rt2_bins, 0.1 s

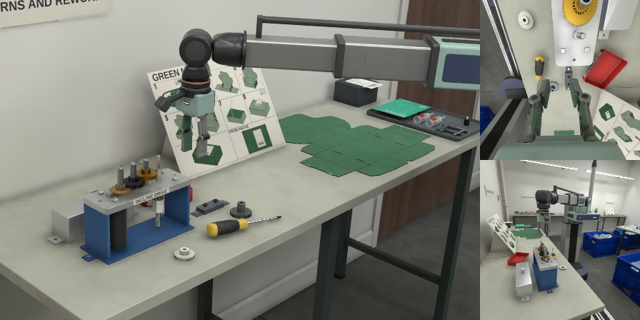R 590 -597 974, 0 0 -100, 0 -100 0, 36. Camera 1678 520 1581, -69 -62 -38, -68 73 5

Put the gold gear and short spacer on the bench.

0 145 123 134 128 128 128 160
